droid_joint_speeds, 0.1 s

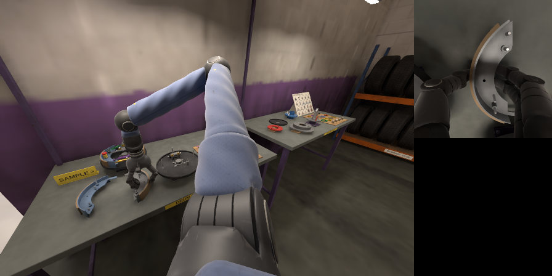R joints -20 116 7 124 -64 12 100, 536 -551 23, 0 0 -100, 84 55 0, 46, tips 0 -33 176, 15 35 178, -15 35 178. Torso joints 598. Base. Head -76 27. Camera 76 -97 576, 22 -86 -46, -97 -24 0

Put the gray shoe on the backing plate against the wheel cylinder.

[0.20, 0.03, -0.03, 0.02, -0.11, 0.13, -0.01, 0.80, 0.000, 0.000, 0.000, 0.000, 0.000, 0.000, 0.000, 0.000, 0.000, 0.001, 0.000, 0.000, 0.00, 0.00, 0.00]
